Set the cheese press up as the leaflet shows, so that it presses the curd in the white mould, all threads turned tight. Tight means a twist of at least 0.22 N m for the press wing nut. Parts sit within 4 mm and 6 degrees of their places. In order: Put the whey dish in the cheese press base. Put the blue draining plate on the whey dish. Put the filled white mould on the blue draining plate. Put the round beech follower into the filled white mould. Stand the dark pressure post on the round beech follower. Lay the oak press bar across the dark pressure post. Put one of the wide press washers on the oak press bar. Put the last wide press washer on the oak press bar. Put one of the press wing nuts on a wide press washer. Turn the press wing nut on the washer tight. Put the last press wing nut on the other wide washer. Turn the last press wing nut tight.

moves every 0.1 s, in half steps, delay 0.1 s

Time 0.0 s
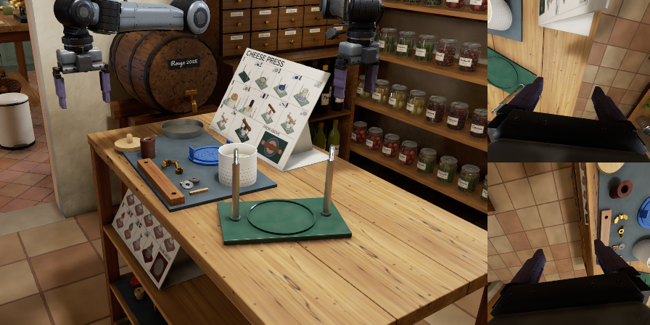C523 R404588541500600500585500553094e461543610 L571584558500600500585500553094e572536648

hold
R500494500 L500494500
R500480500e500482500 L500480500e500482500
R500466500e500464500 L500464500e500464500
R499458498e500456500 L499458498e500456500
R500460500e500458500 L500460500e500458500
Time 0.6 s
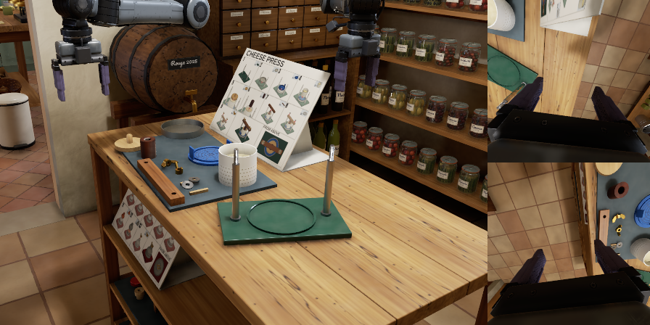C523 R404582541500600500585500553094e461539610 L571578558500600500585500553094e572533648

R501468502e501462502 L500468500e500462500
R501484502e501480502 L500484500e500480500
R500498500
R500500500
hold
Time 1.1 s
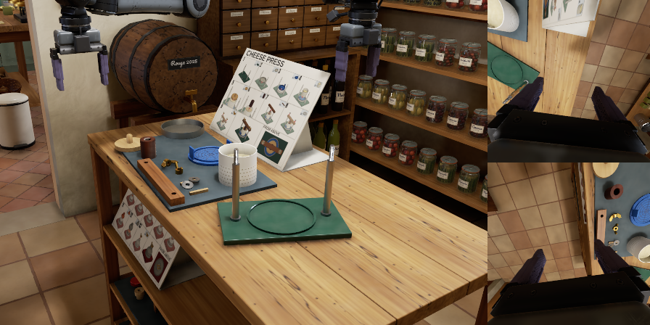C523 R404577541500600500585500553094e461532610 L571573558500600500585500553094e572525648

hold
hold
B502501497
B506503491
B511506483
B515509475
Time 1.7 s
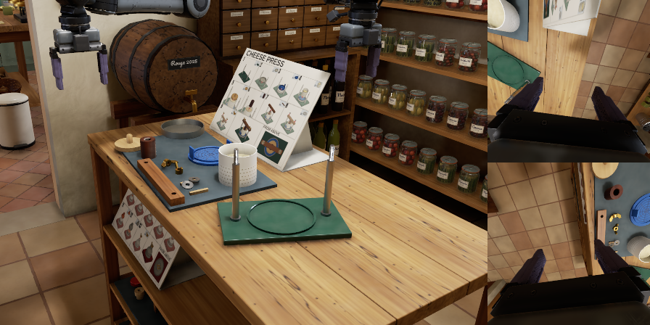C523 R403576542500600500586500551094e462532610 L571573556500600500586500551094e572525647

B520512467
B525514460
B529516454
B533518448
B536520442
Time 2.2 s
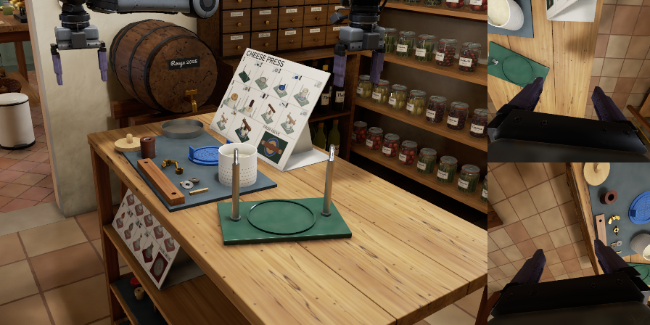C523 R400576552500600500593500538094e468532611 L568573541500600500593500538094e582525632

B539521436
B543523432
B546524428
B548525425
B549525422
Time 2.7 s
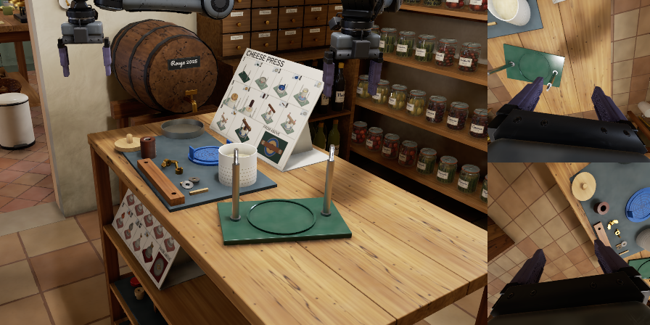C523 R399576571500600500599500513094e478532610 L558573516500600500599500513094e595525602

B550526421
B550526420
B551526419
B551526420
B550526421
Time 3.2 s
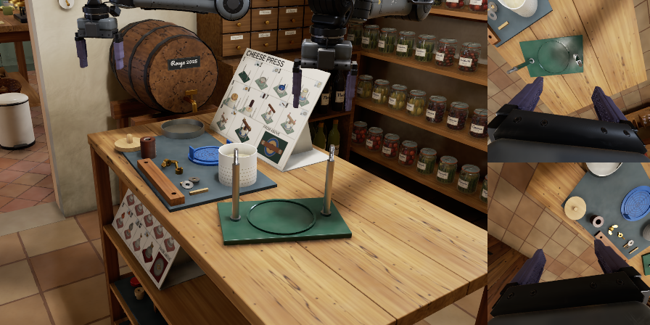C523 R403576592500600500598500481094e491532605 L538573492500600500598500481094e599525562

B549525423
L500500500 B547524425
B544523429
B541522434
B539521438
